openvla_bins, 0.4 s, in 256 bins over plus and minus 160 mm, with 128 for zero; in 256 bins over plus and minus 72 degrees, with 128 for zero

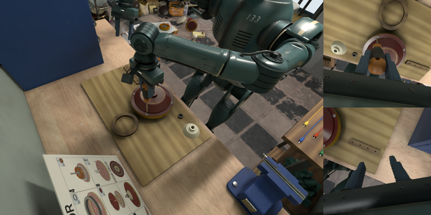R -180 -344 800, -19 80 57, -94 -32 14, 54. L -52 -58 598, -5 56 83, -68 -63 38, 30. Base. Camera 667, 8 -57 -82

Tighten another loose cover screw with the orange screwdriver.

128 128 128 128 128 128 125 128 128 128 123 176 197 44 128 128 128
